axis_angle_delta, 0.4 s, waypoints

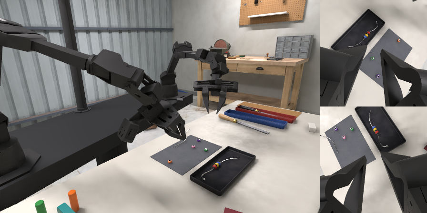R 526 -178 142, 26 50 -83, 89 -46 0, 26. L 546 13 158, 18 -60 -78, -96 -27 -1, 26. Camera 777 -601 389, -56 77 -31, 81 58 -4

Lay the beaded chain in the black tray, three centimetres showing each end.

done
